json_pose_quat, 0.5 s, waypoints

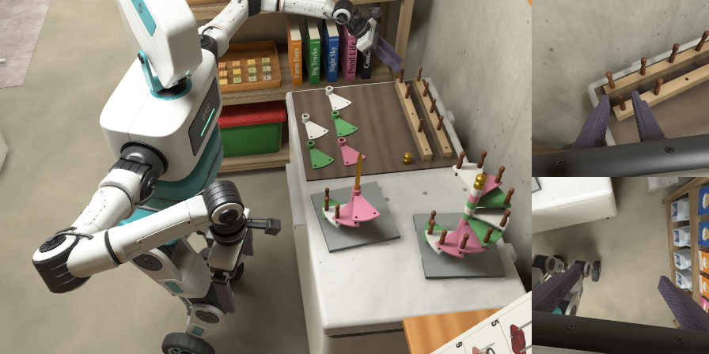R 338 -380 254, 0 0 -100, 0 -100 0, 128. L 584 585 116, 73 1 -68, 2 -100 0, 36. Base. Camera 603 -910 1248, -21 62 -76, 96 26 -6
{"right": {"position": [0.338, -0.380, 0.254], "rotation": [0.000, -1.000, 0.000, 0.000], "gripper": 0.128}, "left": {"position": [0.584, 0.585, 0.116], "rotation": [0.003, -0.917, -0.011, -0.398], "gripper": 0.036}, "base": [0.000, 0.000, 0.000]}

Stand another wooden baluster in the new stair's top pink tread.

{"left": {"position": [0.599, 0.585, 0.073], "gripper": 0.024}}
